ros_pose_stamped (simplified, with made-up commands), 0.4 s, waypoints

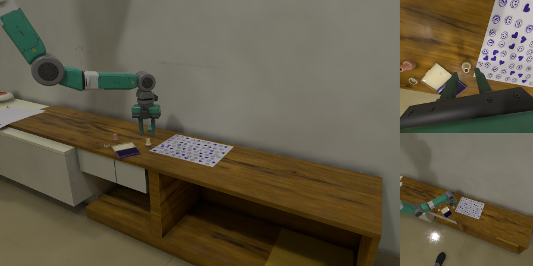R 395 -247 64, 0 0 -100, 44 -90 0, 38. Base. Camera -540 -1032 552, 81 46 -38, 49 -87 0
pose: {position: {x: 0.3952, y: -0.2472, z: 0.0641}, orientation: {x: -0.974, y: -0.226, z: 0.002, w: 0.001}}
gripper: {position: 0.0378}
base: {forward: 0.0000, left: 0.0000, turn_left: 0.000}

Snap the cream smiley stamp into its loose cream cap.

pose: {position: {x: 0.3956, y: -0.2472, z: 0.0303}, orientation: {x: -0.974, y: -0.225, z: 0.002, w: 0.001}}
gripper: {position: 0.0318}
